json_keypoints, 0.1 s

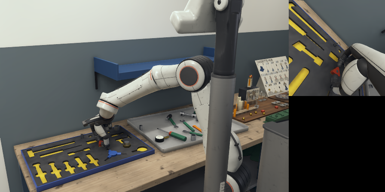R 646 255 842, 7 -15 -99, 99 15 5, 16, tips 24 40 154, 25 91 157, 9 64 89, -14 60 80, -31 59 72. Base. Camera -508 545 1436, 87 -39 -29, -41 -91 -1
{"arm": {"points": [637.2, 272.8, 960.0, 628.1, 252.0, 840.8, 664.0, 257.4, 842.6], "thumb": [24.5, 39.7, 154.5], "index": [24.6, 90.9, 156.8], "middle": [9.3, 63.8, 89.0], "ring": [-14.1, 60.4, 79.5], "little": [-31.2, 59.0, 72.1]}, "base": [0.0, 0.0, 0.000]}

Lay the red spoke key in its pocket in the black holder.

{"arm": {"points": [636.3, 268.9, 965.2, 624.1, 247.8, 845.8, 666.0, 254.4, 847.9], "thumb": [24.0, 34.1, 154.5], "index": [24.1, 96.8, 156.9], "middle": [9.3, 63.3, 92.0], "ring": [-14.1, 60.6, 81.4], "little": [-30.4, 58.0, 74.1]}}
